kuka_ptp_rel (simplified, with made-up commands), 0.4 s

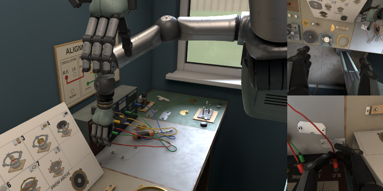R joints 91 0 -113 65 -68 6 71, 594 15 95, 7 -1 -100, 6 100 -1, 5, tips 0 -13 145, 23 7 147, 0 9 146, -23 12 147. L joints -10 141 41 118 -78 54 -122, 402 273 494, 0 0 -100, 0 -100 0, 126, tips 0 76 145, 23 -74 147, 0 -74 147, -23 -74 147. Torso joints 843. Base. Camera 139 767 622, 34 -87 -37, -93 -36 0

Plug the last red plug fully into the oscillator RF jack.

R: GRIP(0.3)
R: SET_thumb({thumb_x 0.0, thumb_y 7.4, thumb_z -2.7})
R: SET_index({index_x 0.0, index_y -3.6, index_z -1.7})
R: SET_middle({middle_x 0.0, middle_y -2.5, middle_z -1.6})
R: SET_ring({ring_x 0.0, ring_y -4.2, ring_z -1.7})
